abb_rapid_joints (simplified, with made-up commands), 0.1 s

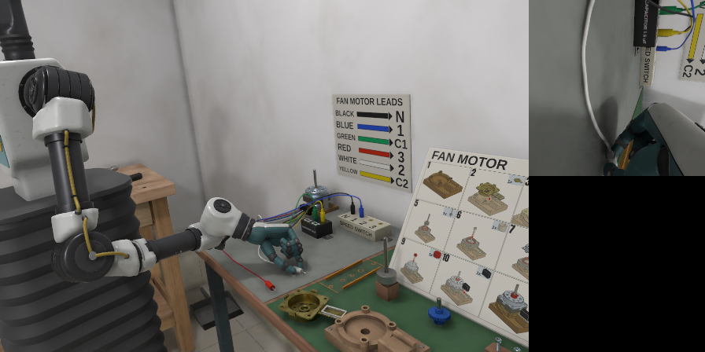R joints -17 18 101 -39 -53 11, 352 -456 11, -2 -77 -64, 100 -3 0, 0, tips 15 36 122, 16 60 124, 6 44 71, -10 40 63, -21 39 57. Torso joints 430. Base. Camera -238 -1082 480, 62 74 -26, 74 -66 -12
MoveAbsJ [-17.0,18.3,100.7,-38.8,-52.8,10.8], v10, fine, tool0;
g_MoveTo 0.3;
Set_thumb [15.2,36.5,122.5];
Set_index [15.8,59.6,123.8];
Set_middle [6.3,43.8,70.7];
Set_ring [-9.9,39.9,63.1];
Set_little [-20.9,38.9,57.1];
Set_torso [430.0];
Set_base [0.0,0.0,0.0];

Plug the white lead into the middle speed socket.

MoveAbsJ [-17.0,18.3,100.6,-38.8,-52.8,10.8], v20, fine, tool0;
g_MoveTo 0.0;
Set_thumb [16.8,46.1,119.3];
Set_index [17.8,48.1,119.9];
Set_middle [6.3,43.8,68.3];
Set_ring [-9.9,39.9,60.8];
Set_little [-20.0,38.9,54.7];
Set_base [-0.1,0.0,0.0];
